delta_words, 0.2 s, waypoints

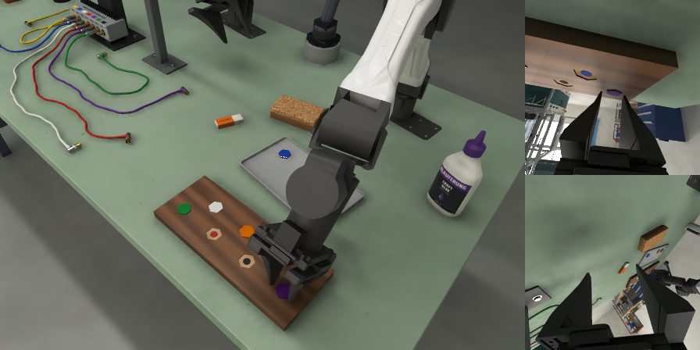R -57 445 911, 20 76 -62, 81 -48 -33, 75. L 40 515 269, -44 77 -47, 73 0 -68, 34. Camera 545, 1 72 69, 100 -2 0

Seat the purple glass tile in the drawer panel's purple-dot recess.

R right 0 L right 3 up 4 away 2 tipaway 1 cw 1
